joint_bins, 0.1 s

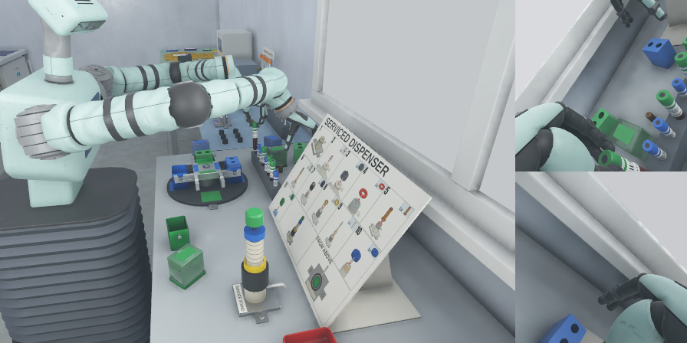R joints 107 41 -87 68 -131 81 -135, 685 -111 147, -1 0 -100, 98 -20 -1, 79, tips 12 -7 104, 18 83 106, 3 86 105. L joints 83 54 -55 100 89 -89 72, 590 117 146, 0 0 -100, -95 31 0, 11, tips 13 -26 104, 18 -50 105, 4 -49 105. Torso joints 203. Base. Camera 384 -1005 544, 17 88 -45, 98 -19 -1

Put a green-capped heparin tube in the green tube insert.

123 125 126 125 125 123 133 252 128 128 128 128 128 128 128 128 128 127 134 135 139 143 131 107 0 128 128 128 128 128 128 128 128 128 128 128 128 128
